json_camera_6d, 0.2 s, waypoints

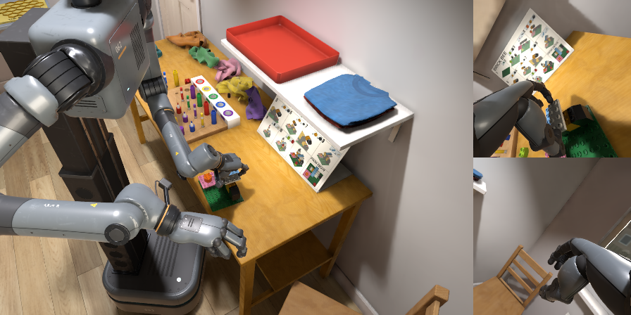R -19 197 735, 46 68 57, 86 -16 -49, 44, tips 17 16 124, 26 77 125, 6 77 125, -13 40 67. L -22 71 1233, -9 54 84, -83 42 -37, 35, tips 17 -12 111, 27 -82 112, 6 -45 65, -13 -42 58. Base. Camera 1045, 1 -69 -72
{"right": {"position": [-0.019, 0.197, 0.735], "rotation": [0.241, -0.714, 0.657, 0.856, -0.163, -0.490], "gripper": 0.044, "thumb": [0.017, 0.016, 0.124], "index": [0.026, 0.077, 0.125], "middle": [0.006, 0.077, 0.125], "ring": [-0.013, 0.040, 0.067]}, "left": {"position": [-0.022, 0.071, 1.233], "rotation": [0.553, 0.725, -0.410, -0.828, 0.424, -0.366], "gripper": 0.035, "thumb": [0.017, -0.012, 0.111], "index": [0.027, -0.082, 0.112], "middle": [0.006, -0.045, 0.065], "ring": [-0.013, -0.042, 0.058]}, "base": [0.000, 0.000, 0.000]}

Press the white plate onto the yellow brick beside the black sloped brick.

{"right": {"position": [-0.019, 0.197, 0.735], "rotation": [0.241, -0.714, 0.657, 0.856, -0.163, -0.490], "gripper": 0.045, "thumb": [0.017, 0.016, 0.124], "index": [0.027, 0.077, 0.125], "middle": [0.006, 0.077, 0.125], "ring": [-0.013, 0.041, 0.066]}, "left": {"position": [-0.024, 0.078, 1.241], "rotation": [0.556, 0.726, -0.404, -0.826, 0.426, -0.370], "gripper": 0.020, "thumb": [0.017, -0.017, 0.110], "index": [0.026, -0.075, 0.111], "middle": [0.006, -0.045, 0.065], "ring": [-0.013, -0.042, 0.059]}, "base": [0.000, 0.000, 0.000]}
